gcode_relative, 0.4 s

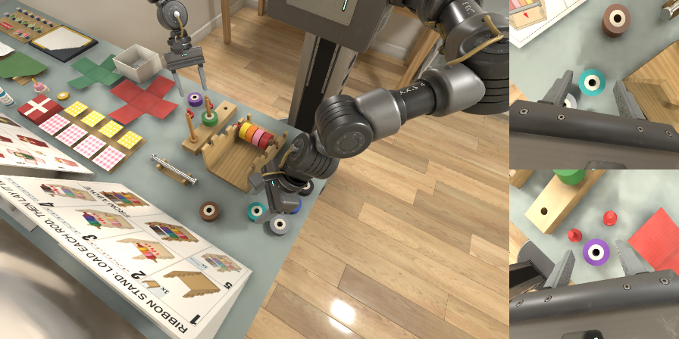R 469 -226 873, 23 39 -89, 86 -50 0, 66. L 680 179 873, 32 -32 -89, -70 -71 0, 66. Camera 903 304 1437, -45 -29 -84, -58 81 3

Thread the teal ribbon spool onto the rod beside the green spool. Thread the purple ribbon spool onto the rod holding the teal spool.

T1 G91 G1 X0.1 Y-0.4 Z-28.1 A-0.1 B0.1 C0.1 S66.2
T2 G91 G1 X-0.4 Y-0.5 Z-28.3
